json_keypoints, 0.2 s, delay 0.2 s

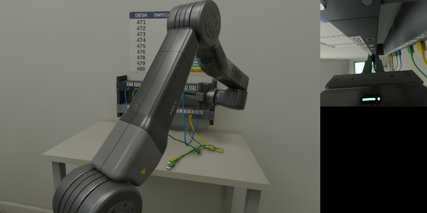R 667 104 1012, 18 98 0, 0 0 -100, 10. Base. Camera -145 -244 1144, 84 50 -22, 51 -86 3
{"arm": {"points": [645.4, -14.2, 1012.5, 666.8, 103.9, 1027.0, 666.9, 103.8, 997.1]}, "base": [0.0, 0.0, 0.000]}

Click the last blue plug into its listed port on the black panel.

{"arm": {"points": [653.6, -11.0, 1012.8, 675.2, 107.1, 1022.4, 675.3, 107.0, 1002.4]}, "base": [0.1, 0.1, 0.000]}
